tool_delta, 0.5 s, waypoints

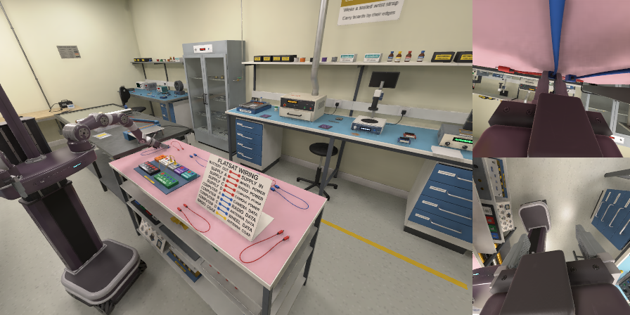R -890 475 577, 0 100 0, -36 0 -93, 94. L -673 755 1660, 66 58 47, -59 1 81, 14. Base. Camera 773, -2 47 88, 100 3 0

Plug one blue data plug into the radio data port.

R500500500 L463494472499500486487 B500500500
